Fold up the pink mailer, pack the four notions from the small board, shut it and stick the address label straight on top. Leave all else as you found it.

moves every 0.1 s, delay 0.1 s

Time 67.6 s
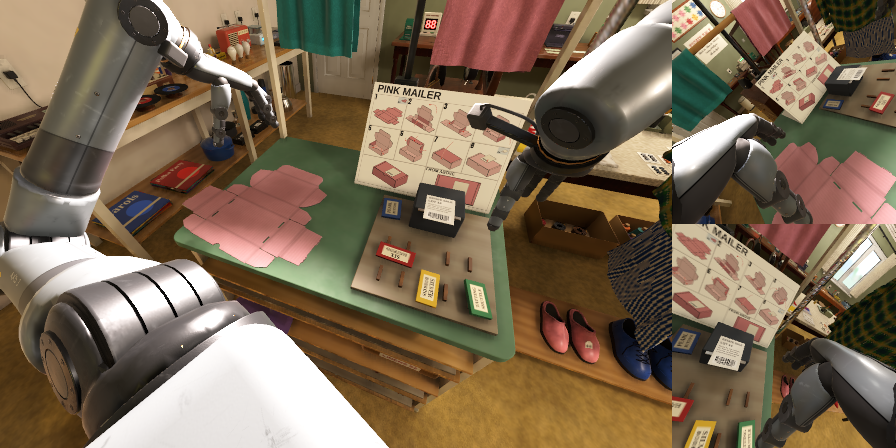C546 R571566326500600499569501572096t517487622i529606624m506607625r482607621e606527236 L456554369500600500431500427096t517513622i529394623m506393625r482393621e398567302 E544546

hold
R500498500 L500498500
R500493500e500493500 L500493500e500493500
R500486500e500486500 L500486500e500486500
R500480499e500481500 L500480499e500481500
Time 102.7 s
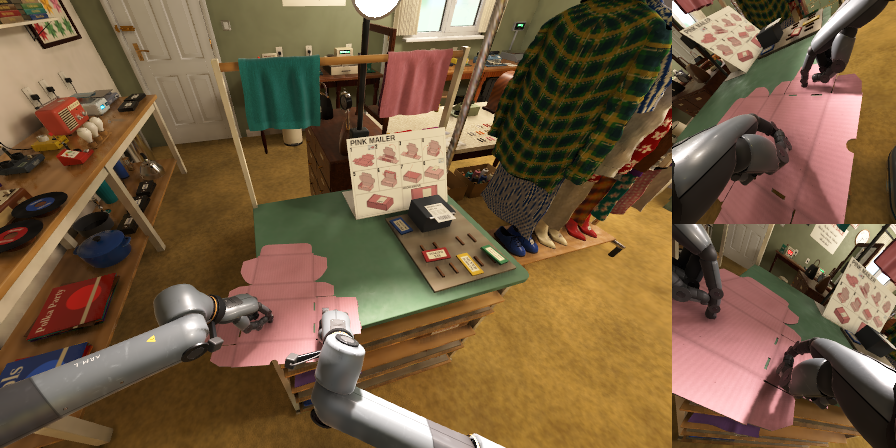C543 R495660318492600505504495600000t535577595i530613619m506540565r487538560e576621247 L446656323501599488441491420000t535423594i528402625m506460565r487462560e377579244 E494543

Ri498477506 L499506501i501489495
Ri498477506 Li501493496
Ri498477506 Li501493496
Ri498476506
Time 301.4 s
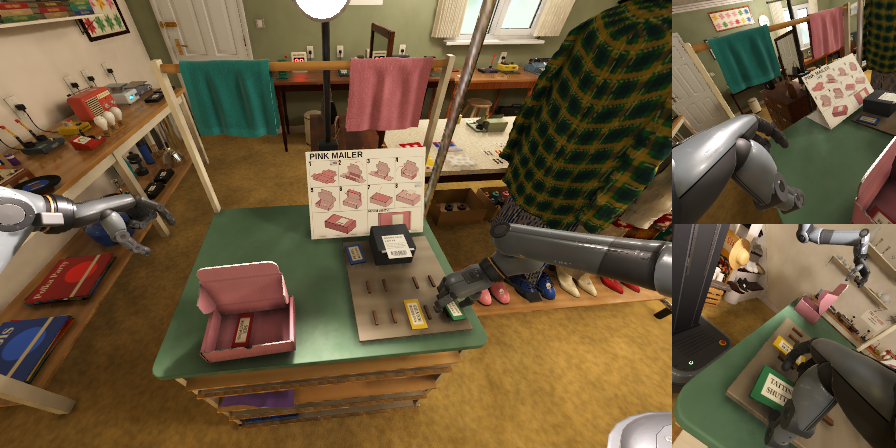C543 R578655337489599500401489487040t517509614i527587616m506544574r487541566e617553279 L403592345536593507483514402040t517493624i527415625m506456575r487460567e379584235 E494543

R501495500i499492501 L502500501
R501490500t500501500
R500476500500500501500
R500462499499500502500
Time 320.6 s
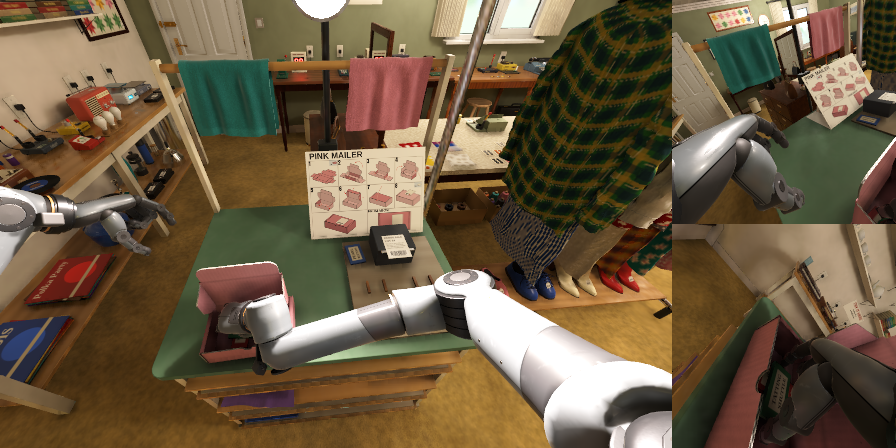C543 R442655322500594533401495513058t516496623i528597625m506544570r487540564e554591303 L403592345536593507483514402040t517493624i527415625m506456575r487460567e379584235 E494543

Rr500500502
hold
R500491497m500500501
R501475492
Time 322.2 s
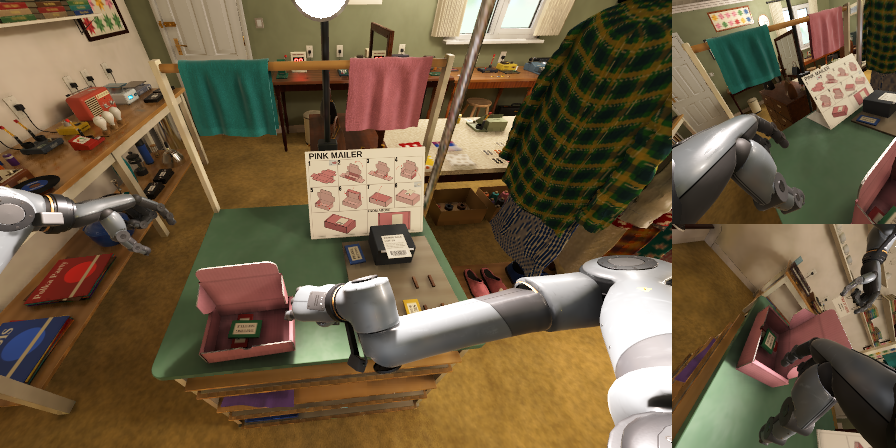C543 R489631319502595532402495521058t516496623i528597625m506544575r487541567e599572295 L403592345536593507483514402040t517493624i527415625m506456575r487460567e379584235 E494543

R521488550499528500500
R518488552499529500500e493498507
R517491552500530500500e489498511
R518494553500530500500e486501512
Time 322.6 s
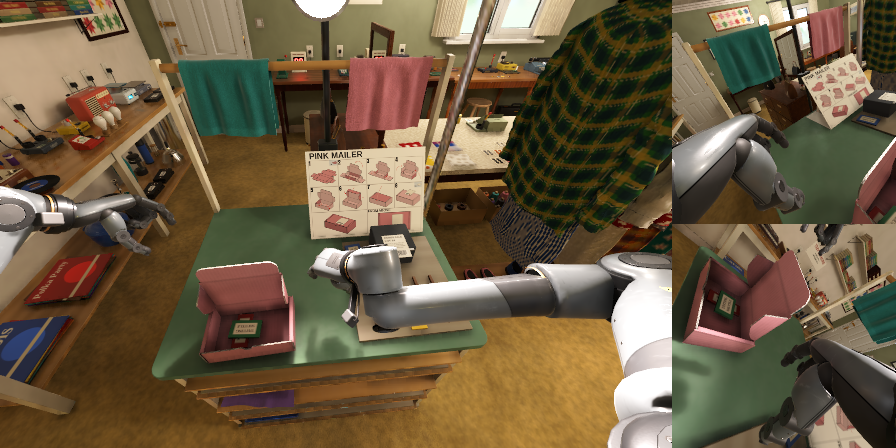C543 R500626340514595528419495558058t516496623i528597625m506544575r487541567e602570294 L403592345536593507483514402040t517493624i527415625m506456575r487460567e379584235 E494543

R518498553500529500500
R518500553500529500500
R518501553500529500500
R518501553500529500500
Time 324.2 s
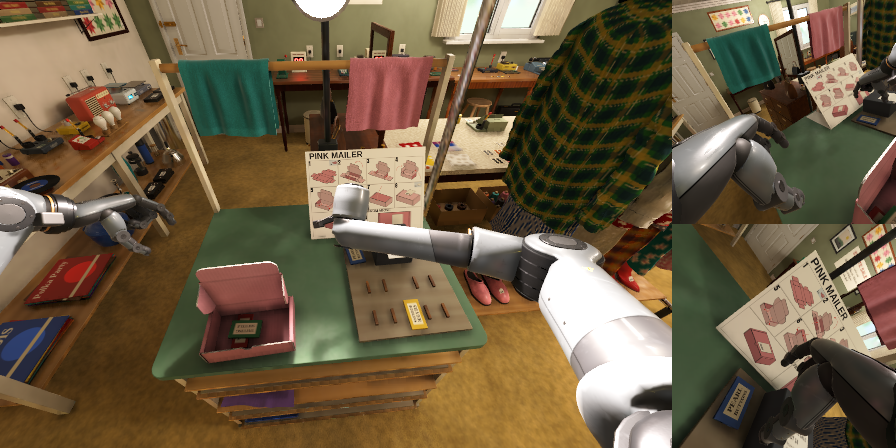C543 R516626384528596507491495600058t516496623i528597625m506544575r487541567e581573307 L403592345536593507483514402040t517493624i527415625m506456575r487460567e379584235 E494543

hold
R501522499t500496500i500504501
R501544498500499500500t501495499i501505500
R502553498500498500500t501496500e494519494
R502549498e493517495
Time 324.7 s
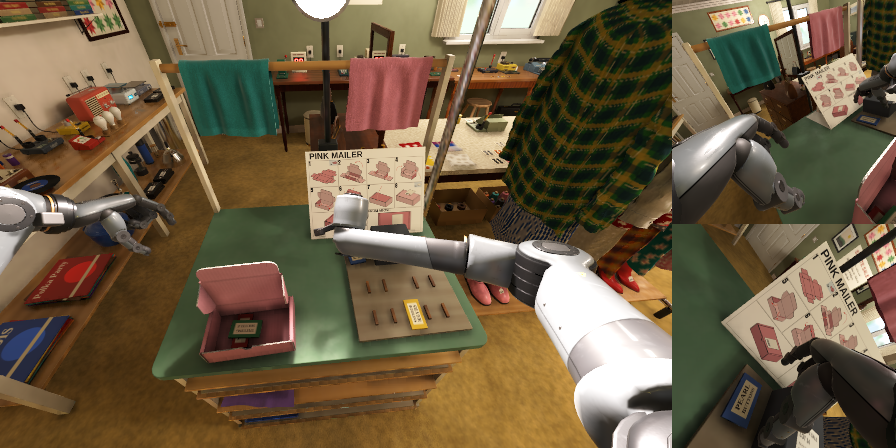C543 R516635384528596507491496599063t516492623i529601625m506544575r487541567e580577306 L403592345536593507483514402040t517493624i527415625m506456575r487460567e379584235 E494543

R501539498e493514496
R500528499
R500516500
R500509500
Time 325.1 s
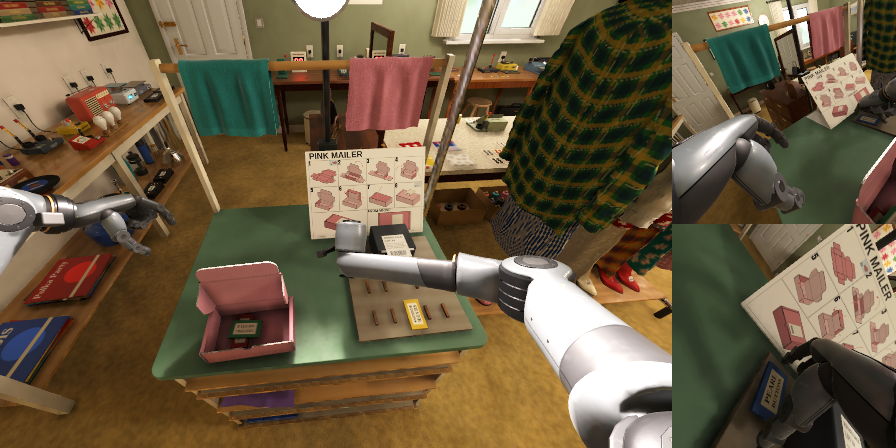C543 R516652383528596507490496599065t517491623i529602625m506544575r487541567e577583304 L403592345536593507483514402040t517493624i527415625m506456575r487460567e379584235 E494543

R500503500
hold
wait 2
Rt500508501i499493501
Rt500513500i499488500
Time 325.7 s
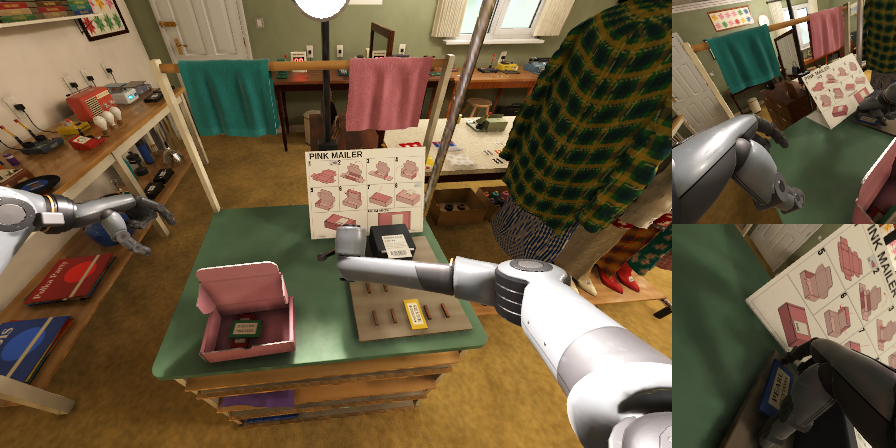C543 R516654383528596507490496599065t517491623i529602625m506544575r487541567e576584304 L403592345536593507483514402040t517493624i527415625m506456575r487460567e379584235 E494543

Rt500507502i499496501r500500499
Rt501511502i500493501m500500497r500500497
Rt501515501i499488501
Rm500500497r500500497
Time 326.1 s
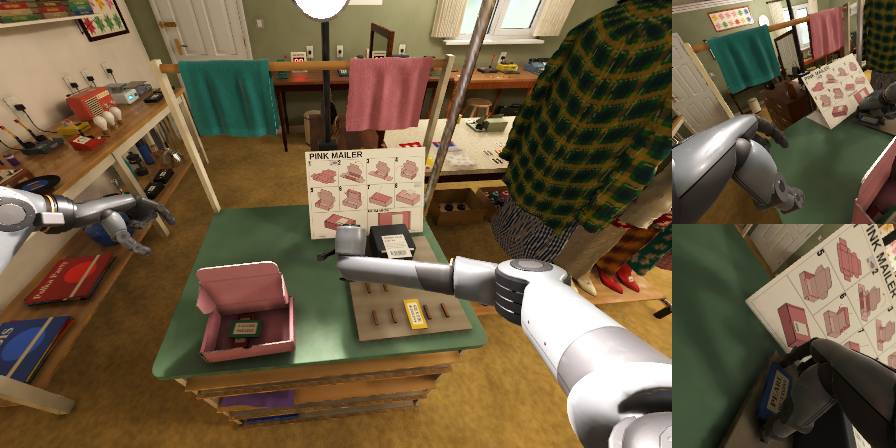C543 R516654384528596507490496599055t516497624i528594626m506544574r487541566e576584304 L403592345536593507483514402040t517493624i527415625m506456575r487460567e379584235 E494543

Rm500500497r500500497
Rm500500497r500500497
Rt502512501m500500497r500500497
Rm500500497r500500497
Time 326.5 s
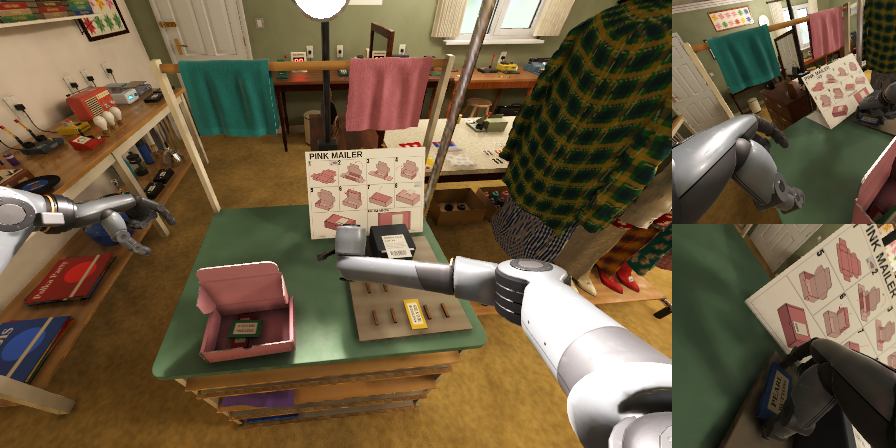C543 R516654384528596507490496599051t515500624i528591626m506544570r487541562e576584304 L403592345536593507483514402040t517493624i527415625m506456575r487460567e379584235 E494543

Rm500500497
Rm500500497r500501497
hold
R501502502m500500497
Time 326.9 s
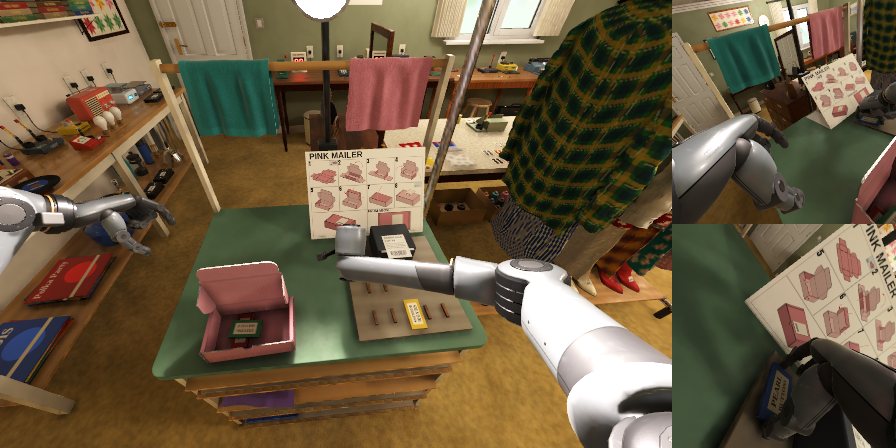C543 R516654384528596507490496599051t515500624i528591626m506544567r487541559e576584304 L403592345536593507483514402040t517493624i527415625m506456575r487460567e379584235 E494543

Rt503512501m500501498r500501499
R501503502
R501503502
hold
hold
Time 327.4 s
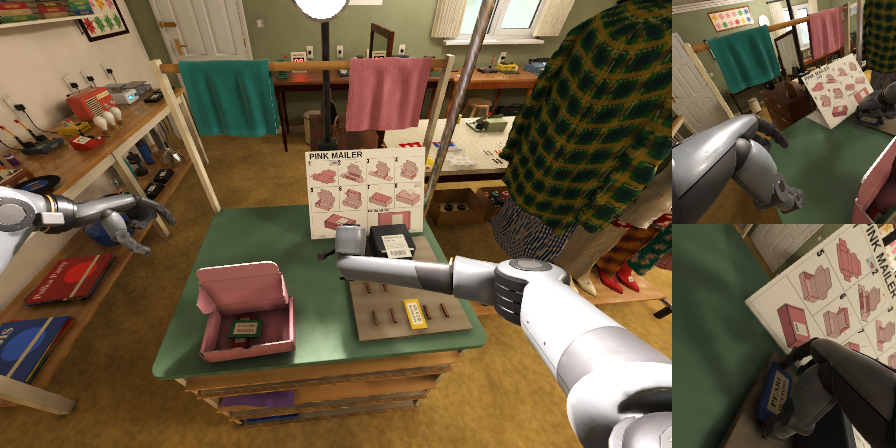C543 R516654384528596507489495599051t515500624i528591626m506545564r486542557e576584304 L403592345536593507483514402040t517493624i527415625m506456575r487460567e379584235 E494543

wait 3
R501497502
R501489502
R500475501
R500463499
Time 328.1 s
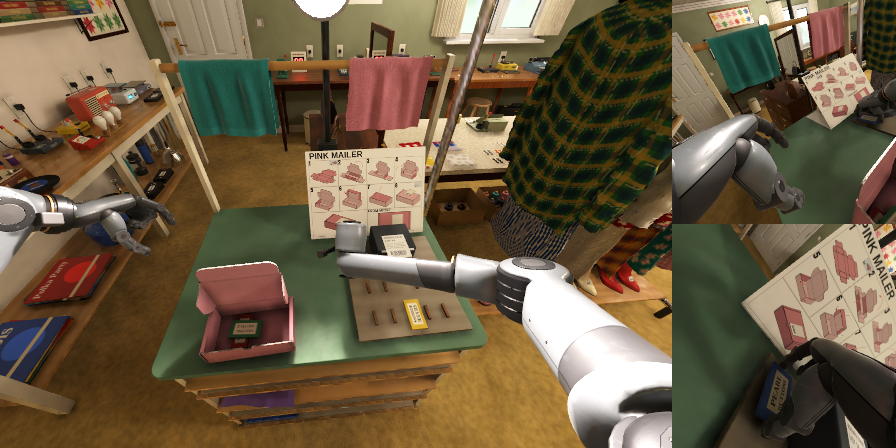C543 R516651384528596507489496599051t516501624i528591626m506545564r486542557e577583303 L403592345536593507483513402040t517493624i527415625m506456575r487460567e379584235 E494543

R500453499e510480506
R500451498500499500500e510478506
R496458488500495499500e513482502
R491469473500490499500
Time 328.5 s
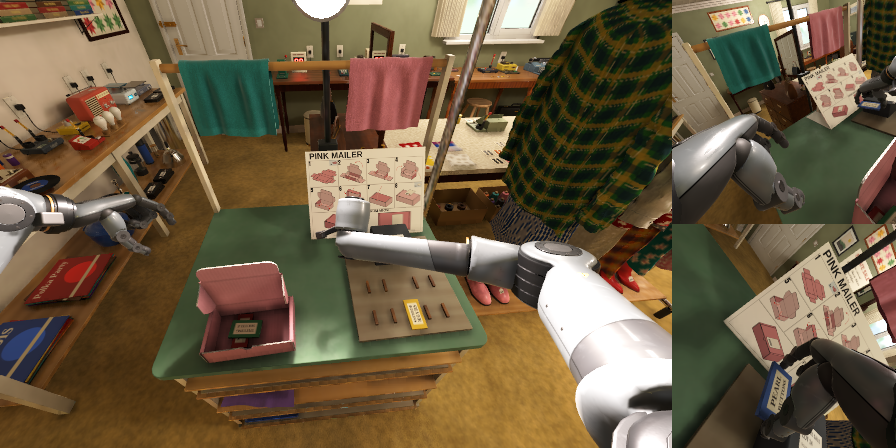C543 R516632383528596508488495599051t516501624i528591626m506545564r486542557e581576306 L403592345536593507483514402040t517493624i527415625m506456575r487460567e379584235 E494543

R486484456500483499500
R482495443500478499500
R481501438500476499500t500512500e523499486
R481503439500476500500e520497487
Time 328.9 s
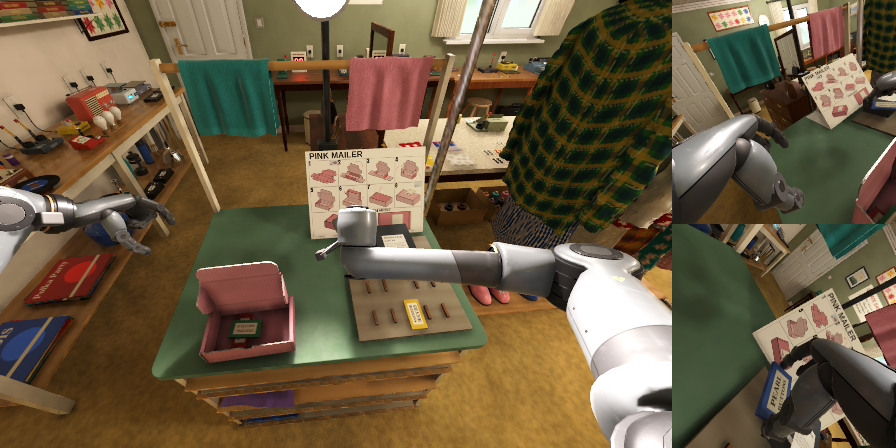C543 R509625363526595516462495592051t516501624i528591626m506545564r486542557e590573302 L403592345536593507483514402040t517493624i527415625m506456575r487460567e379584235 E494543

R482505443500474500500
R483508446500472499500
R484510447500471499500
R483510448500470499500
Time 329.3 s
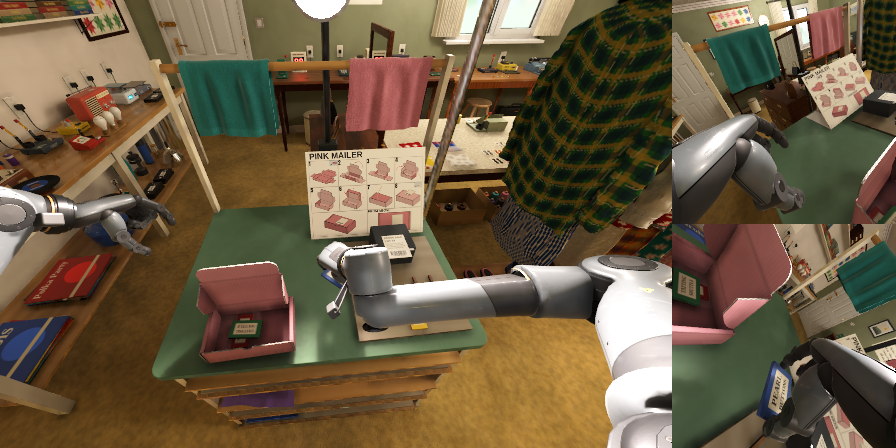C543 R501628340518595526429494570050t515502623i528592626m506545564r486542557e598573296 L403592345536593507483514402040t517493624i527415625m506456575r487460567e379584235 E494543

R481510451500470499500t502510501i499489500e507498495
R477510455499472500500e500499501
R467509463499478500500e485508510
R457508471500484500500e469516518
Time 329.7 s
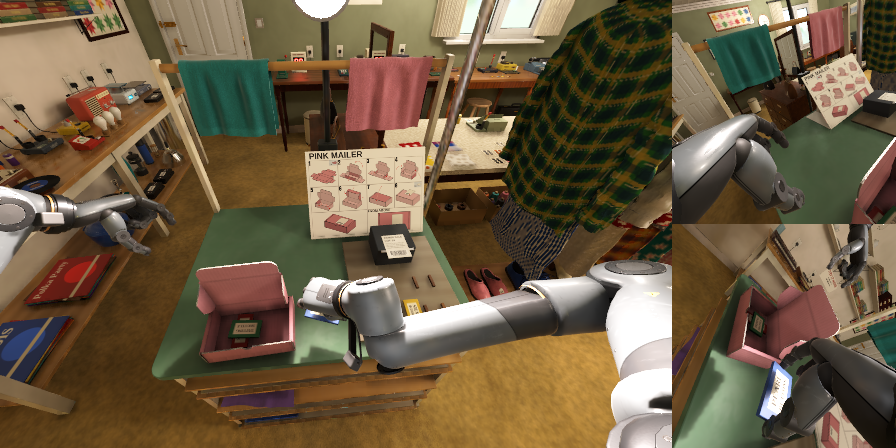C543 R491631320507595532407495535051t515501624i528591625m506545564r486542557e601573294 L403592345536593507483514402040t517493624i527415625m506456575r487460567e379584235 E494543

R447508479500489500500e456520522
R440507485499491500500e445519523
R439506488499492500500e442514520
R442505492500493500500
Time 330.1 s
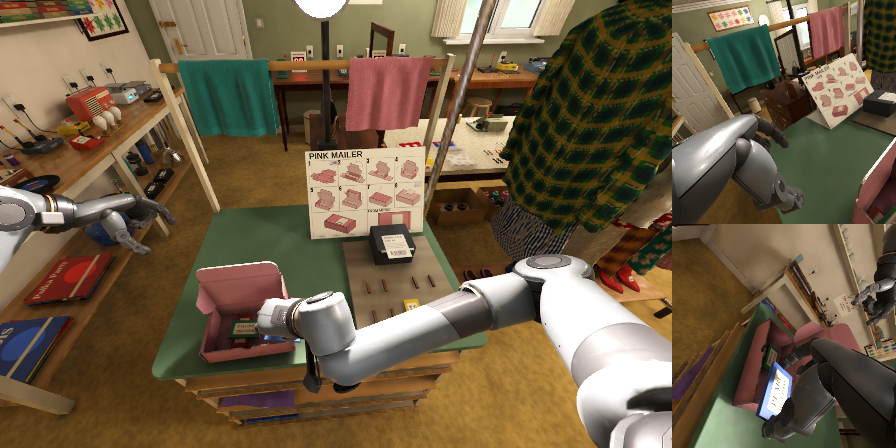C543 R468635311502595532402496519051t515501624i528591625m506545564r486542557e583581303 L403592345536593507483513402040t517493624i527415625m506456575r487460567e379584235 E494543

R453505504500495501500
R464506517500498501500
R472506526
R476507528
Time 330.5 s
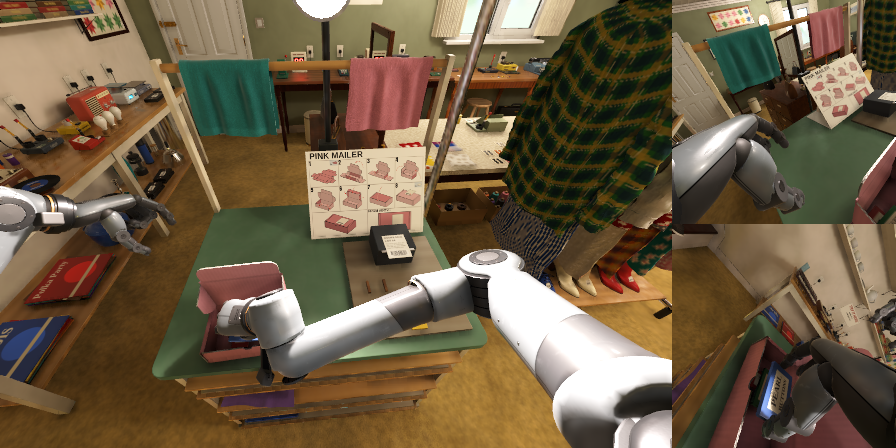C543 R449637315501595533401496513051t515501624i528591625m506545564r486542557e563583308 L403592345536593507483514402040t517493624i527415625m506456575r487460567e379584235 E494543

R486518520
R495527511
R500528505
R501522503
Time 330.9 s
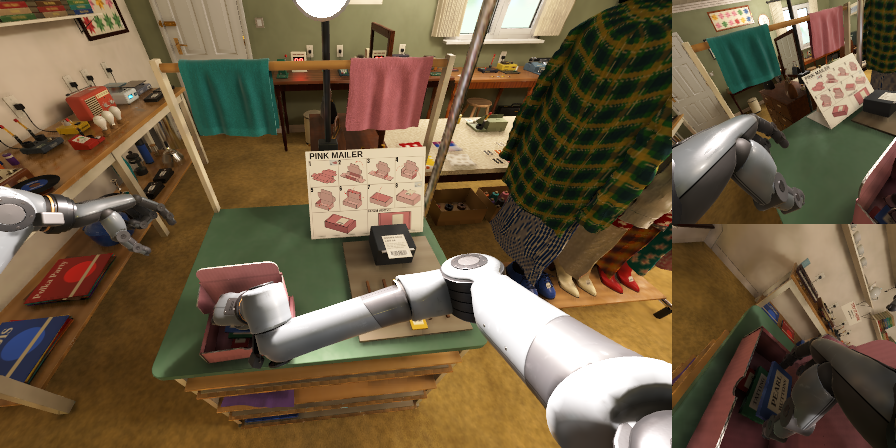C543 R443646322500595533401496514051t515501624i528591625m506545564r486542557e556585307 L403592345536593507483514402040t517493624i527415625m506456575r487460567e379584235 E494543

R501515502
R501510501
hold
hold
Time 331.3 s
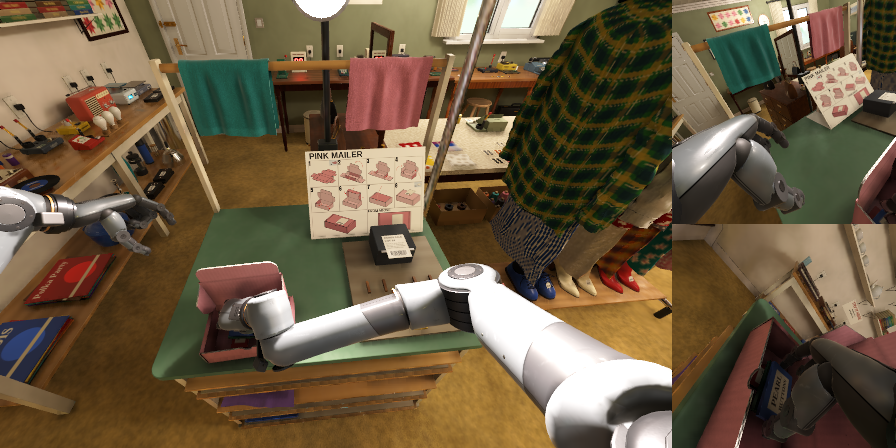C543 R443652322500595533401495514051t515501624i528591625m506545564r486542557e556589305 L403592345536593507483514402040t517493624i527415625m506456575r487460567e379584235 E494543

hold
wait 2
Re500496502
hold
R501499500
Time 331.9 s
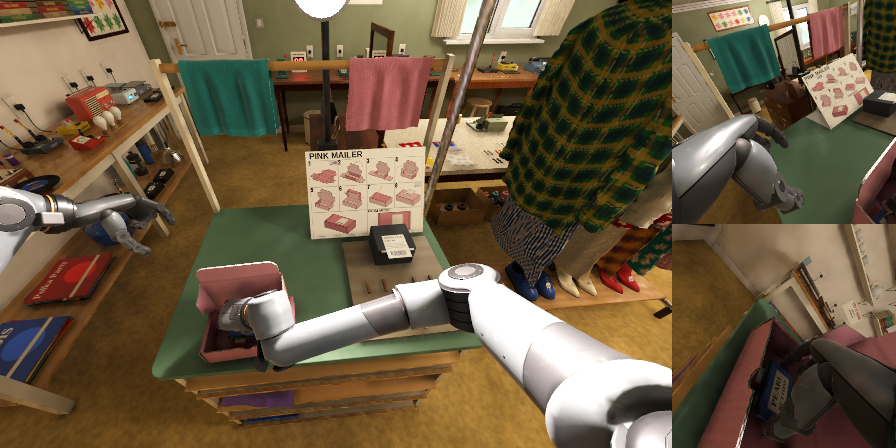C543 R443652322500595533401495514051t515501624i528591625m506545564r486542557e556589305 L403592345536593507483514402040t517493624i527415625m506456575r487460567e379584235 E494543

hold
hold
hold
Rt501506501i500495501
Rt500499500i500499500
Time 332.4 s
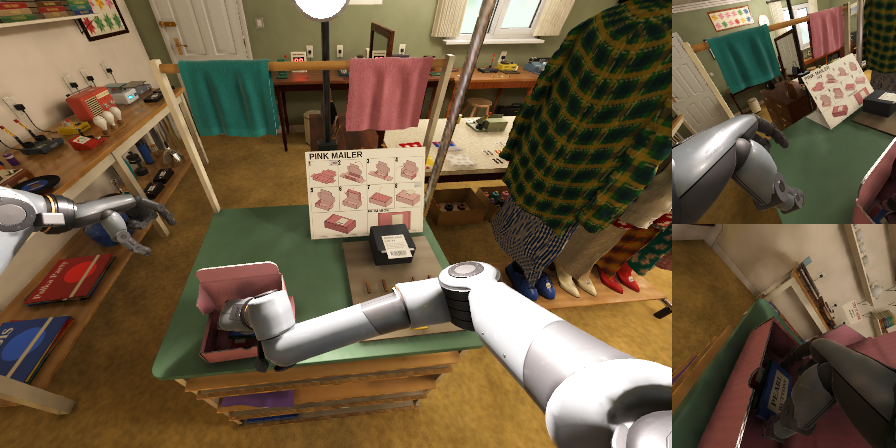C543 R444652322500594533401495514051t515501624i528591625m506545564r486542557e556589305 L403592345536593507483514402040t517493624i527415625m506456575r487460567e379584235 E494543

Ri500501500
Rt500498500i500501500
Rt500498500i500502500
Rt500497500i500503500m500500501
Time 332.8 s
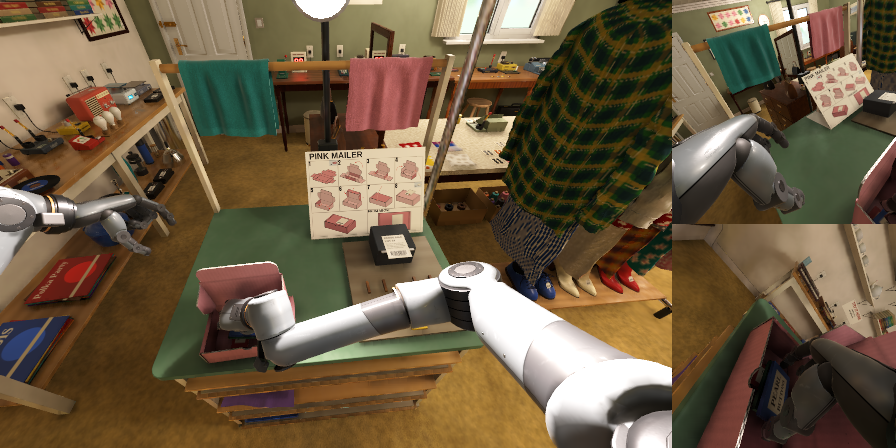C543 R444652322500594533401495514054t515499624i528593625m506545564r486542557e556589305 L403592345536593507483514402040t517493624i527415625m506456575r487460567e379584235 E494543

Rt501495500i501505500m500499505r500499505
Rm500500506r500498506
Ri500503500m500500506r500498508
Rt501499500m500500506
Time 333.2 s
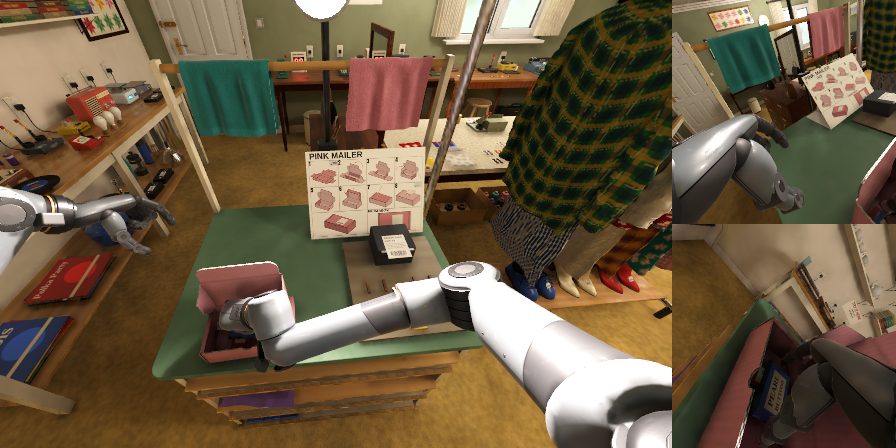C543 R444652322500594533401495514061t516493624i528598625m506544569r487541562e556589305 L403592345536593507483514402040t517493624i527415625m506456575r487460567e379584235 E494543

Rr500500504
Rm500500503
Rm500500502
hold
R500491496
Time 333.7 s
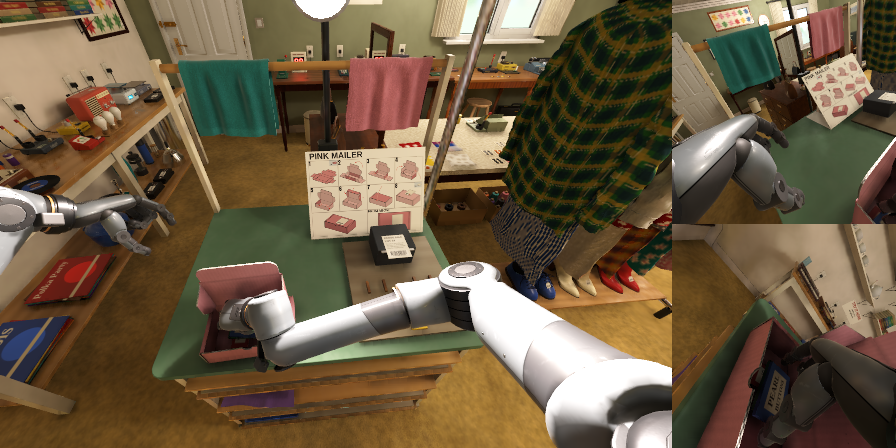C543 R444652322500594533401495514062t517493624i528599625m506544574r487540566e556589305 L403592345536593507483514402040t517493624i527415625m506456575r487460567e379584235 E494543

R501476489
R508467481
R518469473
R531476473
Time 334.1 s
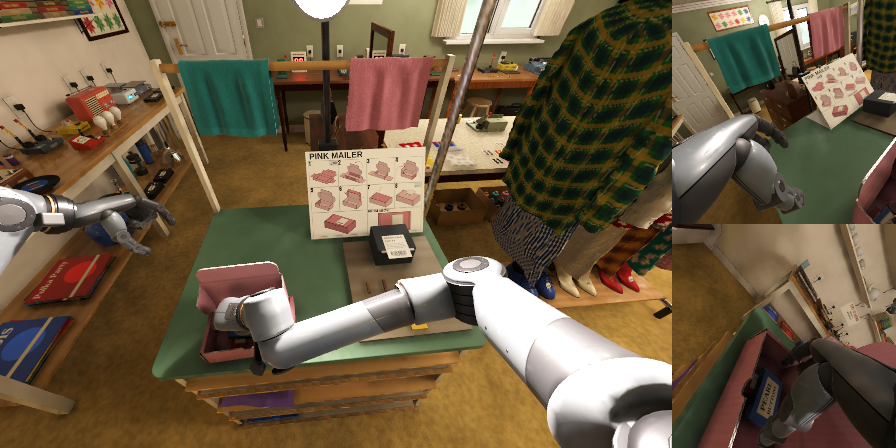C543 R445643318500594533401495514062t517493624i528599625m506544575r487540567e558586306 L403592345536593507483514402040t517493624i527415625m506456575r487460567e379584235 E494543

R545483482e542490498
R555489494e553485494
R561492505e560480488
R562495511e562475482
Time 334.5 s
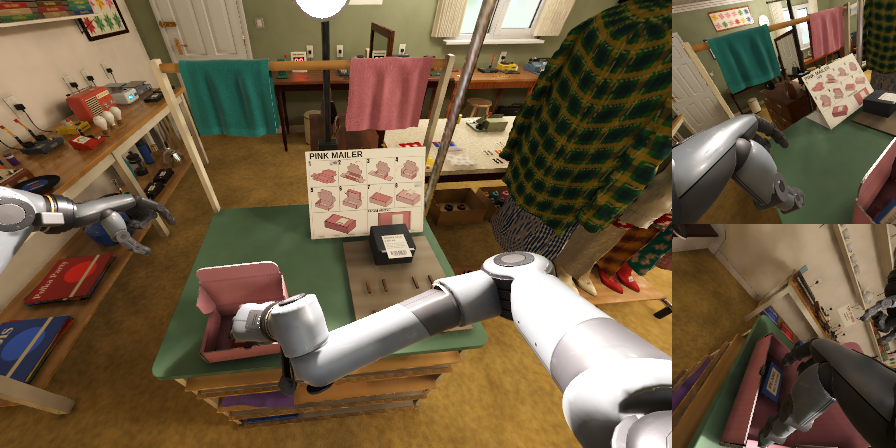C543 R462635310499594533401494514062t517493624i528599625m506544575r487540567e576582305 L403592345536593507483514402040t517493624i527415625m506456575r487460567e379584235 E494543

R561495513e559470477
R557495513500506499500e551474473
R552496512500516499500
R547496512499524500500
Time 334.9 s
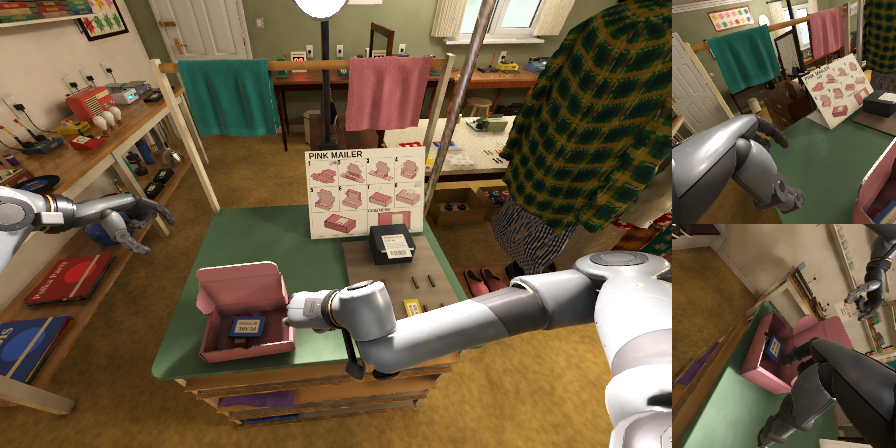C543 R488632315500594533402494517062t517493624i528599625m506544575r487540567e600571295 L403592345536593507483514402040t517493624i527415625m506456575r487460567e379584235 E494543

R544496512499528500500
R537497510500526500500
R526498507500519500500e510507482
R519499506500514500500e507530472
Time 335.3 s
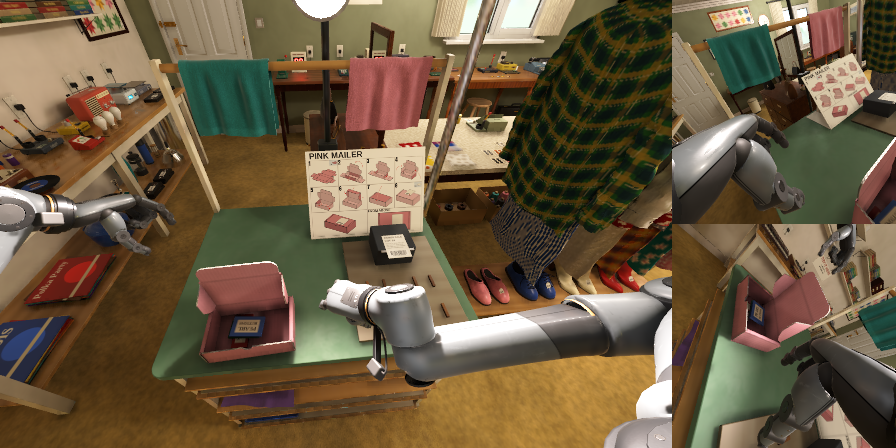C543 R507630320511595530414494551062t517493624i528599625m506544575r487540567e611569284 L403592345536593507483514402040t517493624i527415625m506456575r487460567e379584235 E494543

R518499505500513500500e502551458
R520499505500514499500e497553455
R528498507500519499500e493545455
R537497510500525500500e493534460
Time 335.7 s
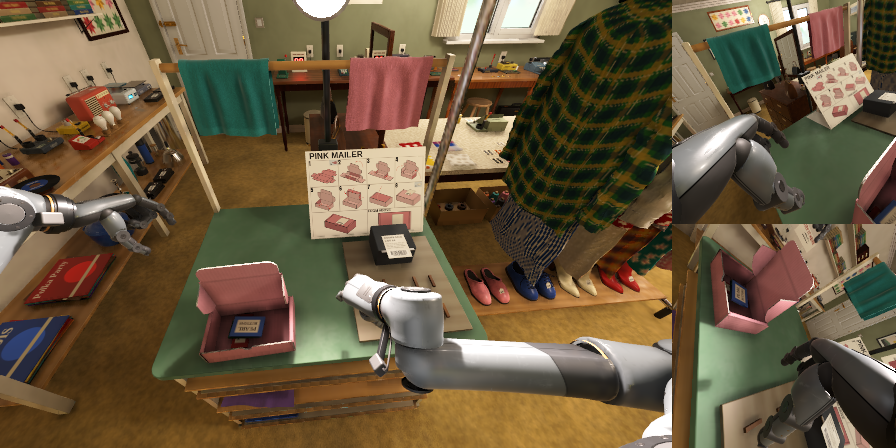C543 R515629322517595526427494568062t517493624i528599625m506544575r487540567e612586268 L403592345536593507483514402040t517493624i527415625m506456575r487460567e379584235 E494543

R541497512500529500500e497519472
R542497512500530500500
R542496512500530500500
R542496512500529500500
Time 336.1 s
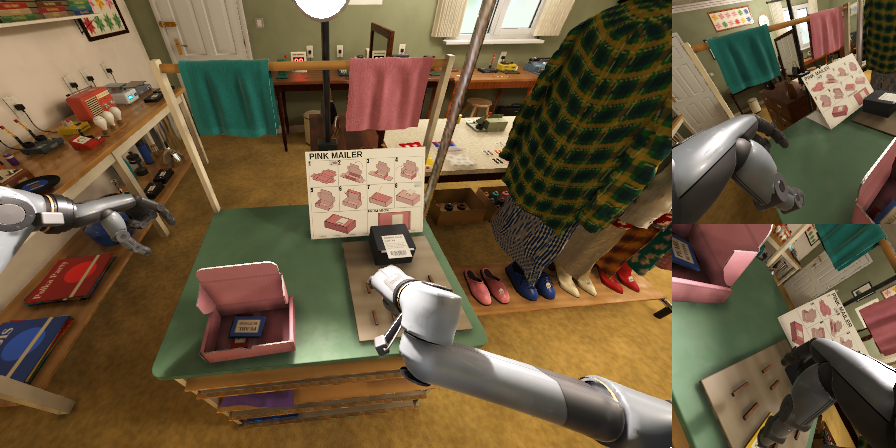C543 R532628326524596517459495591062t517493624i528599625m506544575r487540567e611595256 L403592345536593507483514402040t517493624i527415625m506456575r487460567e379584235 E494543

R540496512499528500500
R537497511499526499500
R524498507500517499500
R510500503500507499500
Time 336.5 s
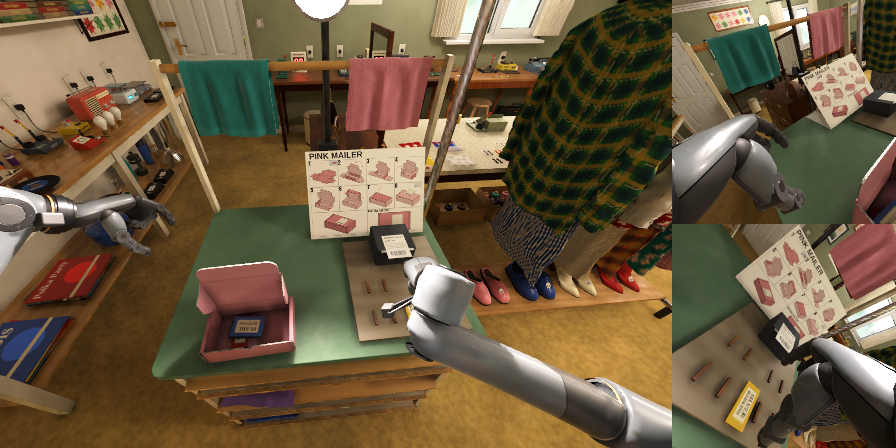C543 R550626330528596504499496600062t517493624i528599625m506544575r487540567e610597253 L403592345536593507483514402040t517493624i527415625m506456575r487460567e379584235 E494543

hold
hold
R499500500500500500500
R500500500
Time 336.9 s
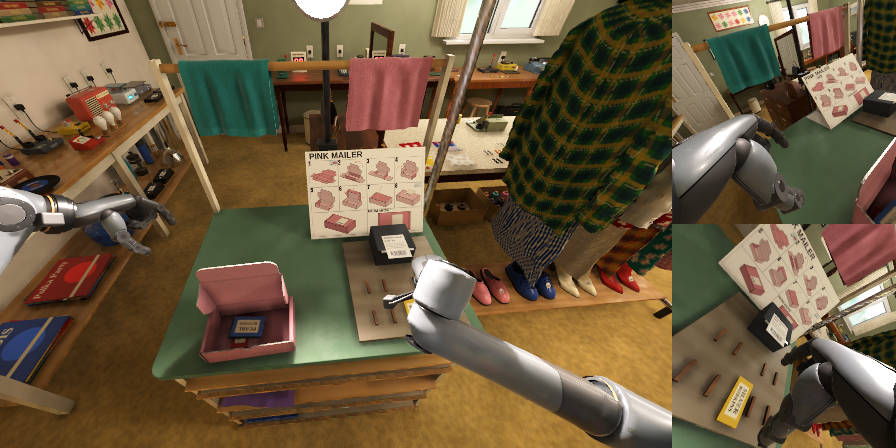C543 R552626331529596503505496600062t517493624i528599625m506544575r487540567e610597253 L403592345536593507483514402040t517493624i527415625m506456575r487460567e379584235 E494543

R500508500t500496499i500504499e502498499
R501529502e501500495
R502545504e499504491
R501550504500499500500e497507491
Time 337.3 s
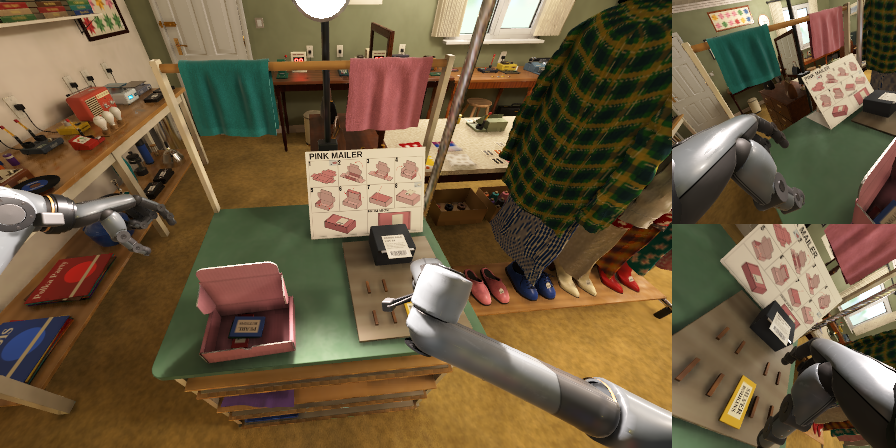C543 R552632331529596502505496600066t516490623i529602625m506544575r487540567e610597252 L403592345536593507483514402040t517493624i527415625m506456575r487460567e379584235 E494543

R500546503e496507492
R500537501e496506494
R500525500
R500514499
